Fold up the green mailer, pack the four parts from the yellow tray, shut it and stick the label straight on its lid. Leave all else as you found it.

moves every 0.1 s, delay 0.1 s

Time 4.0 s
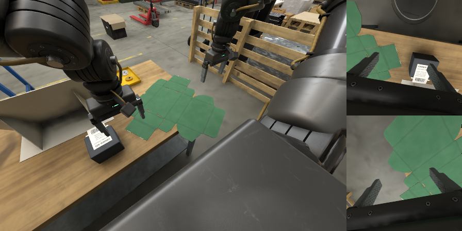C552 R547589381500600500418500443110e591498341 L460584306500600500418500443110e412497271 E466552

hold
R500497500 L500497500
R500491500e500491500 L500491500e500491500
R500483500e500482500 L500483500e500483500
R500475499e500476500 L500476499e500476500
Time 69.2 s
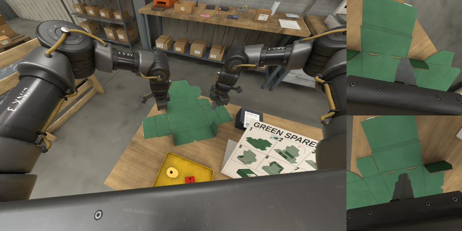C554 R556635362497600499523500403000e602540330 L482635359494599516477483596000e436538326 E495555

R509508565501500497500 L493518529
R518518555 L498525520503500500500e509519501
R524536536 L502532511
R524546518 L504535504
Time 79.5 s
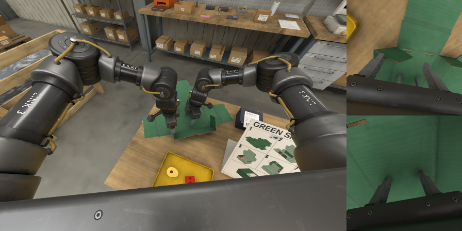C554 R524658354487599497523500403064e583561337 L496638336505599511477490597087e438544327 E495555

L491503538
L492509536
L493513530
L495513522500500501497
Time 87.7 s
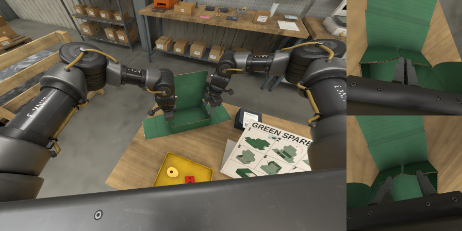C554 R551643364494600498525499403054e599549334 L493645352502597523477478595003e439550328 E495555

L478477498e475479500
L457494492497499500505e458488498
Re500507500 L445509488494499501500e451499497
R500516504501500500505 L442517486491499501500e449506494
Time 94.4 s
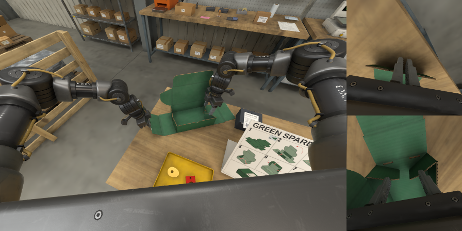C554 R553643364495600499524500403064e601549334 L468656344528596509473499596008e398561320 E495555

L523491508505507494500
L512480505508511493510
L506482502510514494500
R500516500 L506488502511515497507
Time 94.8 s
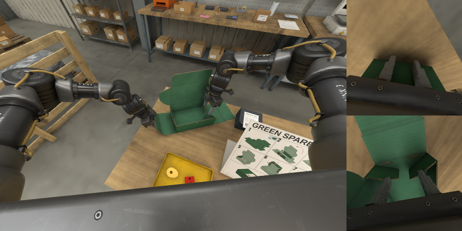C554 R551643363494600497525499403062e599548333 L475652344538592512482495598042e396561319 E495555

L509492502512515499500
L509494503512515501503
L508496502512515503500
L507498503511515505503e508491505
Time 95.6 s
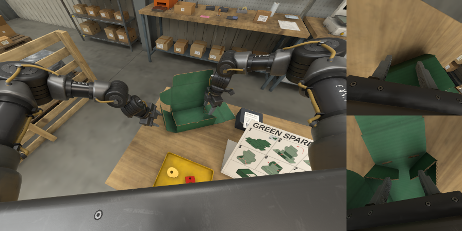C554 R551643363494600497525499403062e600548333 L480646345541588526522463590055e397557319 E495555

L508500505511515508500
L508500507511515509503
L508500508510514510500
L508500509510513510500
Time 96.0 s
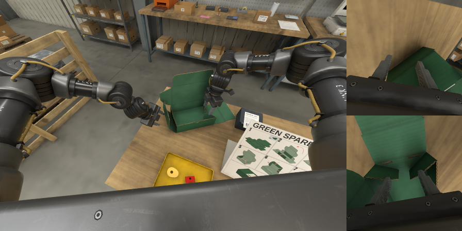C554 R551643363494600497525499403062e600548333 L483645346538587533543452577058e401555321 E495555

L508500508510514510500
L508500508511514510500e519490507
L509499509510514511500
L512497510510513511500
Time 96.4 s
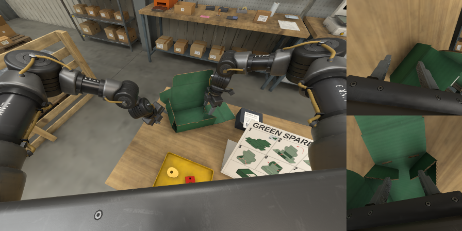C554 R551643363494600497525499403062e600548333 L485643349533586539562449560058e408552324 E495555

L513496510510513511500
L514496511510513511500
L515496511509513512500
L517497512509511514500
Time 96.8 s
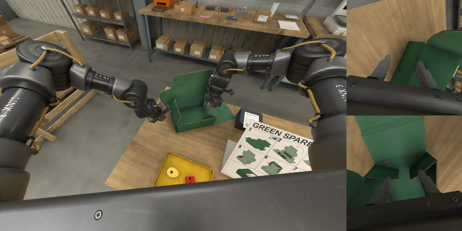C554 R551643363494600497525499403062e600548333 L490641352528584546578452540058e417548326 E495555

L518501511507507516500
L519504512506504517500
L517510512503502518500
L511516512500500519482
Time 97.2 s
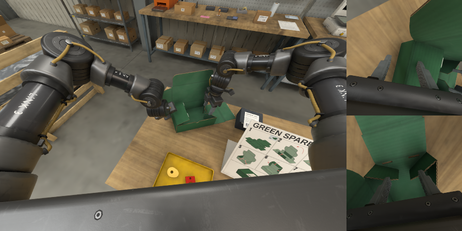C554 R552643363494600498525499403063e600549333 L496640355517584552590466526058e435544328 E495555

Re504509499 L503525513497499520500e543522495
L496530514495499519471e531532496
L490532511495499516500e519535496
L487528508497499511500e510532496
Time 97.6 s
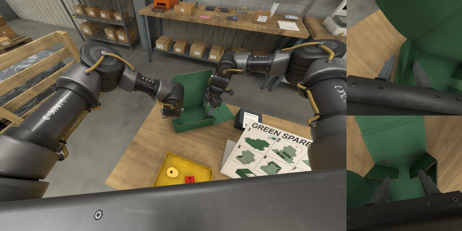C554 R551644363494600497525499403063e599549333 L498648359496586551596489526035e452551326 E495555

L488519505498499507500
L490510503499500504490
L489507503
L487506502499499503486
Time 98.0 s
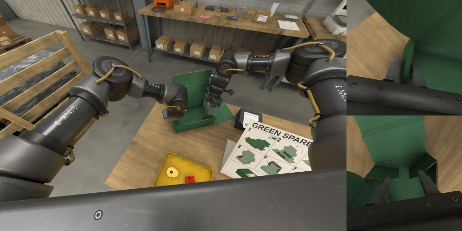C554 R550643364493600497525499403061e599549333 L496653360489586549597498526022e454558325 E495555

L485504502
R504516500 L486503502
R506516500 L489503503499499502500
hold
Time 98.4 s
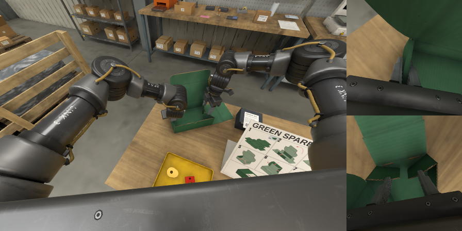C554 R550643363492600497524499403060e600549333 L495653360488587549597499526010e454558325 E495555

L492506503
L492511503
L492515503
L492518503499499501497
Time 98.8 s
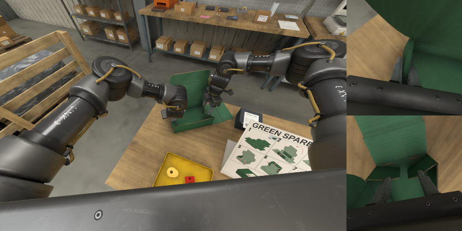C554 R550643364492600498524500403060e600549333 L495654360488586549597499526009e454558326 E495555

L492519503
L492519503
L491519503
hold
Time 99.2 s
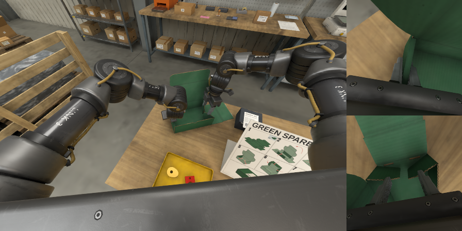C554 R550643364492600499524501403061e600550334 L495656360488587548597500526009e454560326 E495555

L491519503
hold
hold
hold
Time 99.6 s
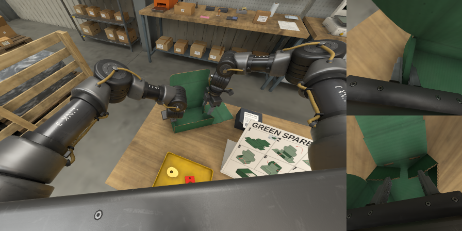C554 R550643364492600499524500403061e600549334 L495656360488587547597499526009e454560326 E495555

hold
R506500499
R510486501e507486496
R527485507e518483492
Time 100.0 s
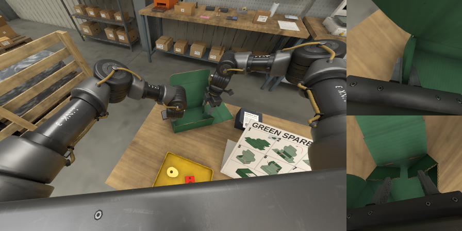C554 R550643364493600498524500403062e600549333 L495656360488588547597500526009e453560326 E495555

R545492515501499499480
R557507519500499498500
R560515522500499497461
R559519523501500496500
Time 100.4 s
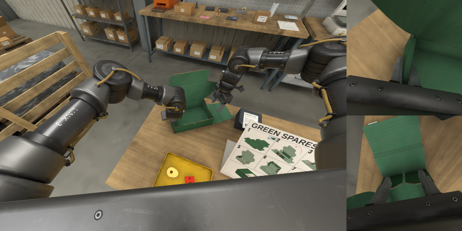C554 R566640367494600499525500403061e608546329 L494657360489588547597499526009e452561326 E495555

R557519522501499495463 L492517504
R552523520501499495500
R543528518501499496500
R527535513
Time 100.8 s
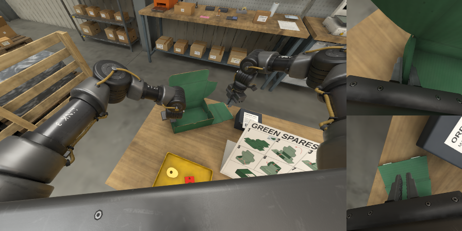C554 R589647375499600500526500404009e612550327 L494657360488588547597499526009e452561325 E495555

R510537507
R500527503
hold
hold
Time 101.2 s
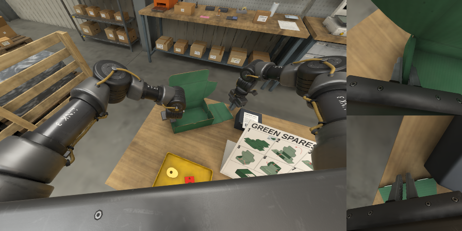C554 R596660377501600500527500404009e609558327 L494657359488588547597499526009e452561325 E495555

hold
hold
hold
hold
R498503505
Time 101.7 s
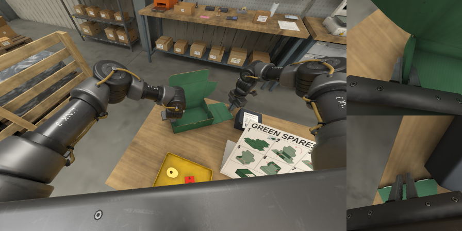C554 R596660377501600501527500404009e610558327 L494657360488588547597499526009e452561325 E495555

R497503506
hold
hold
hold
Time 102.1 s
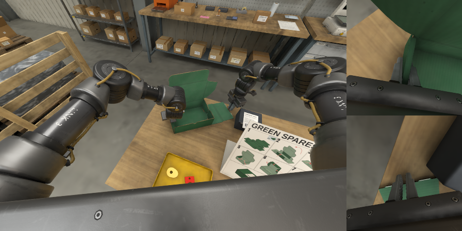C554 R595660378501600501527500404009e609559328 L494657360488588547597499526009e452561325 E495555

R499507503
R498510504
R496509503
R494505502
R491505501
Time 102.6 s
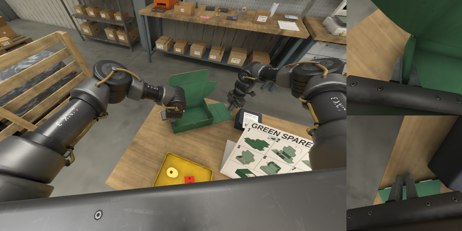C554 R595662378502600501527500404009e608560329 L494657360488588547597499526009e452561326 E495555

R490505501
R491505501
R490504501
R489503500
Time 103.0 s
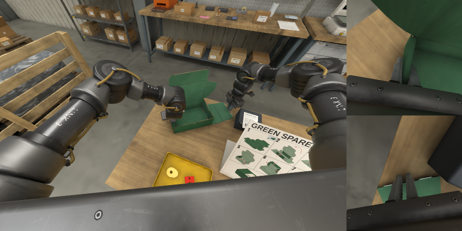C554 R593662378502600501526500403009e607560329 L494657360488588546597499526009e452561326 E495555

R489500500499499501500
R489496500
R490492501
R487488501
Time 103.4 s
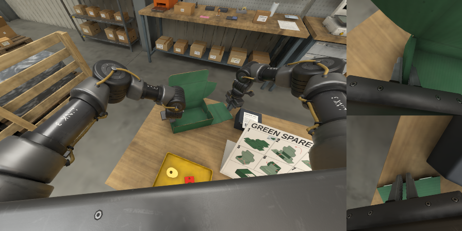C554 R593661377503600501526500403009e607559328 L493657360488588546597500526009e452561325 E495555

R485484500
R482482499
R480481499
R478483498
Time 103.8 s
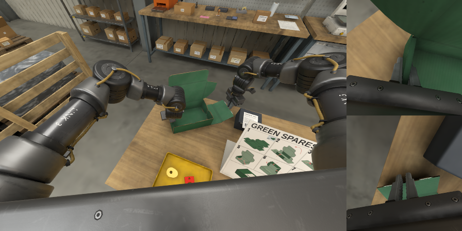C554 R591654377504600501526500403009e609555328 L493657360487588546597500526009e452561325 E495555

R480486498
R496493503498499504500
R517501508498500506500
R526513511497500509500
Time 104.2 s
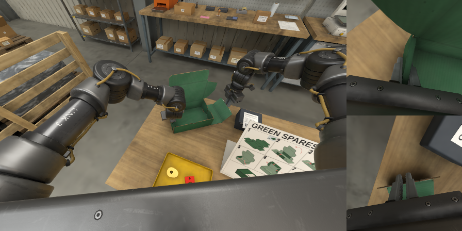C554 R586647376502600500527500404009e610551328 L494657360488588546597500526009e453561325 E495555

R524523509497500510500
R513532506497500510500
R504534504497500509500
R499524503498500506500
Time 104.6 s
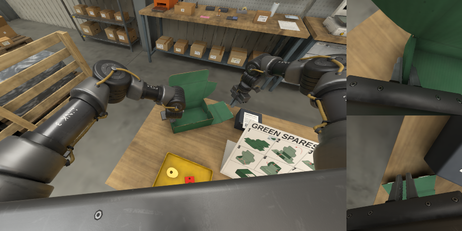C554 R595654378489599497527500404009e611557327 L494657360488588546597500526009e452561325 E495555

hold
hold
R500502502
hold
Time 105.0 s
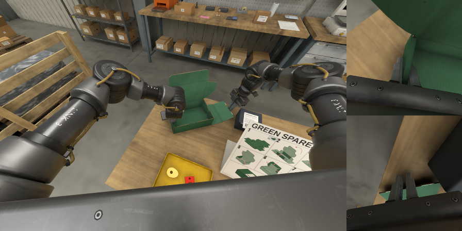C554 R595660378483598495527500404009e609562327 L494657360488588546597500526009e452561325 E495555

hold
hold
R500503503
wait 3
R492502499499500503500
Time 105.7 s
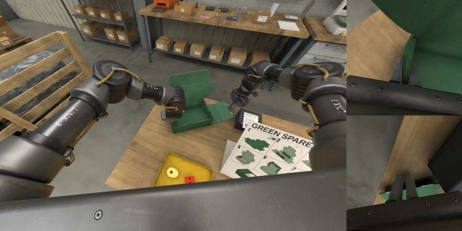C554 R595660378483598495527500404009e609562327 L494657360488588546597500526009e452561325 E495555

R486501496498501505500
R484495495498501506500
R485489497498501506500
R481491497498500505500
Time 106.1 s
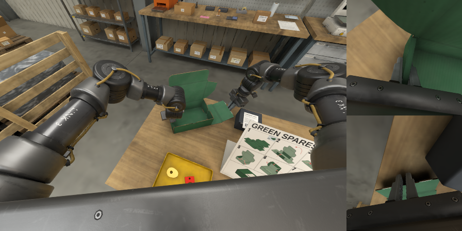C554 R591658376477597495525500403009e611562326 L493657360488588546597500526009e452561325 E495555

R477496497498499504500e501496499
R475504497e498499500
R474510497499499502500
R474516496
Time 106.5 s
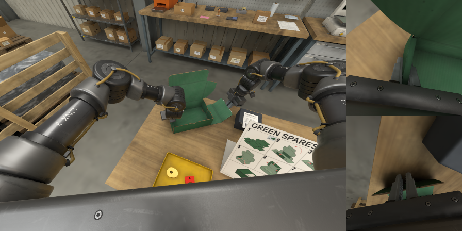C554 R585655375473596494525501403009e613560326 L493657360488588546597500526009e452561326 E495555

R471521495498499502510
R470518495497498503500
R482494501499497506523
R489481499502493510500
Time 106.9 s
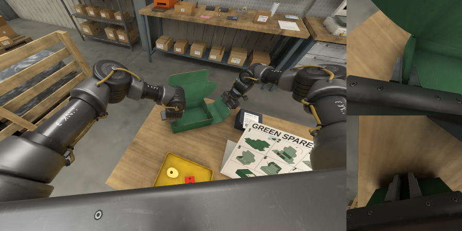C554 R576659372469595491527500404026e612563326 L494657359488588546596500526009e453561325 E495555

R491479498504489511510
R492484498505486510500
R493489499508485508507 L497516503503500501500
R494493498509485507500
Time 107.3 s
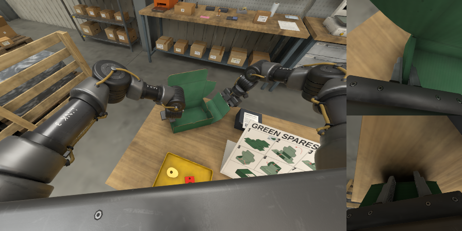C554 R572651371458590491541510409048e616560324 L493657360488588546596500526009e452561325 E495555

R494495499510485505503
R494497499512485504500
R494498500513485502503
R495499500513486502500
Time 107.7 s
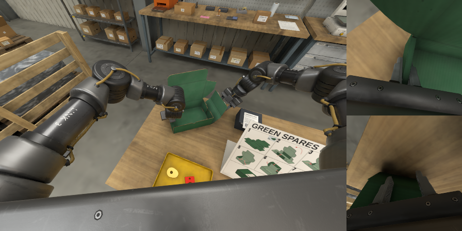C554 R570648369453588497557527422056e621558320 L493657360488588546596500526009e452561325 E495555

R495499502513486502500
R495500502513486501503
R494499502513486501500
R493499502513486500500e506494495
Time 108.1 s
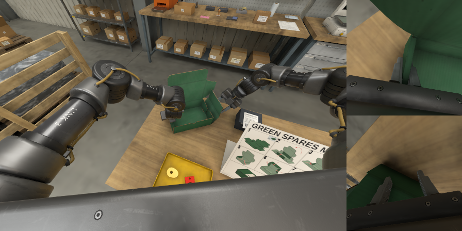C554 R568647369452588504570541441059e625558317 L493657360488588546596500526009e452561325 E495555

R492499503514486499500
R491498505514487498500
R491498505514487498500
R491498505514487498500
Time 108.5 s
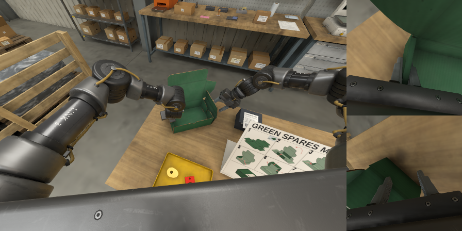C554 R565646370452587512580549464058e627556315 L493657360488588546596499526009e452561325 E495555

R491498505514487498500
R489497505514487497500
R487496504514487497500
R485495504514486496500
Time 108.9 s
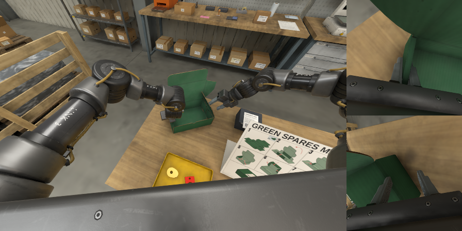C554 R561644371453586521586550489058e628555314 L493657360488588546597500526009e452561325 E495555

R483495503513486496500
R478496501513487496500
R473498499513488495500
R476503500514492491500
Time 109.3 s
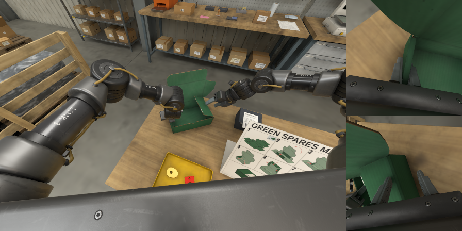C554 R555641371454584529589545513058e628554314 L493657360488588546597499526009e451561326 E495555

R480507501513495488500
R484512503511498486500
R488518506508500484482e471500523 L497516503
R493525510506501482500
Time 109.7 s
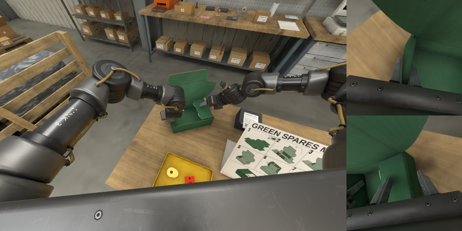C554 R548643371465584542593526525059e623555319 L493657360488588546597500526009e452561326 E495555

R498529513505501482472
R503530513504500484500
R503528511502500490500
R505519509501500494497
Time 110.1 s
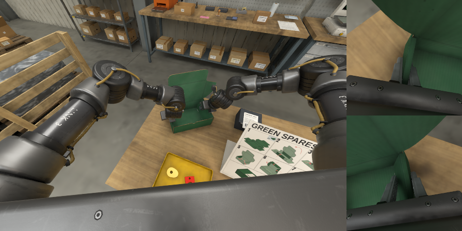C554 R548653374484586548596503526031e611557327 L493657360488588546596500526009e452561326 E495555

R505510506500500498489
R505503505
R505502505500500500490
R505500505500501500489
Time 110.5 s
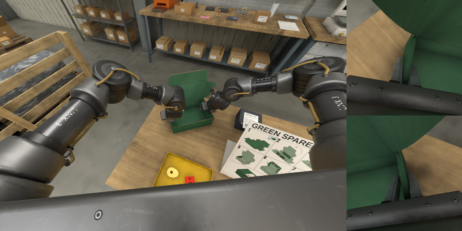C554 R549655376487587548597500526014e608559329 L493657360488588546596500526009e452561326 E495555

R502499504
R502499504500500500497
hold
R502504504
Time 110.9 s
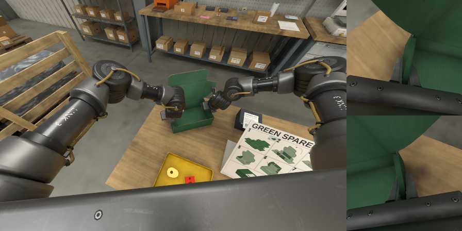C554 R550655376487587548597500526009e609558328 L494657360488588546596499526009e453561325 E495555

R502509504
R502512504
R502515504
R502520504
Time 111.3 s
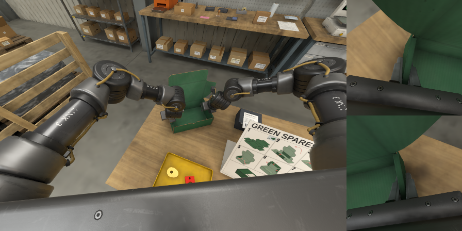C554 R550656376487587548596500526009e609559329 L493657360488588546596500526009e452561326 E495555

R503523504
R503524503500501500507
hold
hold
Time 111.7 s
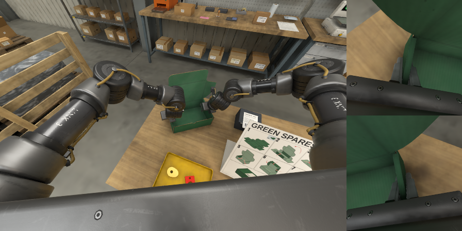C554 R550657377487587547597500526010e609560329 L493658361488588546596500526009e453561326 E495555

hold
R502518505
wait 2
R501503504501500500500e501498500 L499501503501500501500
R498488502500500500500e501488501 L498487502500500500500
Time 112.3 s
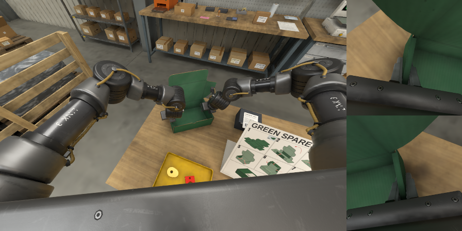C554 R550657376488588546597500526010e608560329 L494657361488588546596500526009e453561326 E495555

R488478494501501500500e494483504 L488477496501501500500
R476474480501503500500 L475474485501502500500
R464480469501504500500 L463481475501504500500
R457488465500504500500 L456489473500504500500
